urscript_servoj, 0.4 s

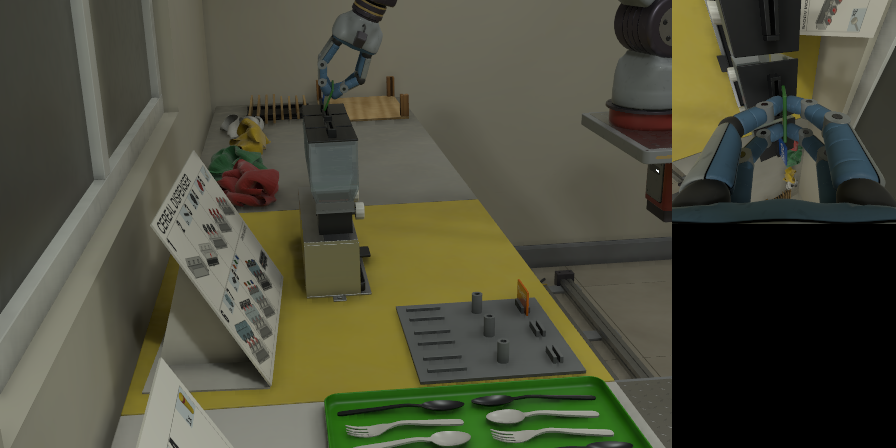R joints -12 30 100 -28 30 36, 877 79 356, 43 -15 -89, 90 1 44, 0, tips 19 -6 146, 18 8 146, -18 7 146, -18 -6 146. Torso joints 517. Base. Camera 976 1718 649, -5 -94 -33, -100 7 -4
servoj([-0.2095, 0.5160, 1.7413, -0.4946, 0.5223, 0.6253])
rq_move(255)
set_thumb([0.019, -0.006, 0.146])
set_index([0.018, 0.008, 0.146])
set_middle([-0.018, 0.007, 0.146])
set_ring([-0.018, -0.006, 0.146])
set_torso([0.517])
set_base([0.000, 0.000, 0.0000])

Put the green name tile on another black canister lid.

servoj([-0.2139, 0.5063, 1.7857, -0.5785, 0.4719, 0.7043])
rq_move(254)
set_thumb([0.019, 0.016, 0.133])
set_index([0.018, -0.023, 0.126])
set_middle([-0.018, -0.025, 0.125])
set_ring([-0.018, 0.025, 0.125])
set_base([0.000, 0.000, -0.0001])
